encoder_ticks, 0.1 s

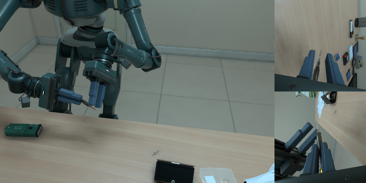R joints 66 10 -86 65 -25 31 -19, 524 171 127, 5 98 -19, 28 -19 -94, 7. L joints 23 27 -16 119 16 -84 92, 544 238 137, 76 -1 -65, 59 -40 70, 22. Torso joints 324. Camera 1139 472 631, -80 -14 -58, -17 99 0
2803,2167,1066,2788,1768,2399,1831,7,2305,2353,1868,3399,2232,1087,3095,22,324

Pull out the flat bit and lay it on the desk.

2803,2167,1066,2788,1768,2399,1831,1,2305,2351,1866,3395,2230,1091,3094,22,324
